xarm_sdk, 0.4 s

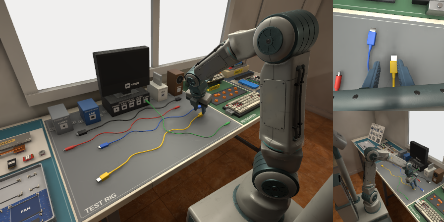R 482 -69 32, 16 -37 -91, -94 -34 -3, 32. Camera -73 477 505, 71 -45 -54, -51 -86 4
arm.set_servo_cartesian([482.3, -69.5, 31.8, -178.1, -24.0, -71.1])
arm.set_gripper_position(249)

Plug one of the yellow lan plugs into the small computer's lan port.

arm.set_servo_cartesian([471.1, -64.4, 35.7, -179.4, -24.4, -74.8])
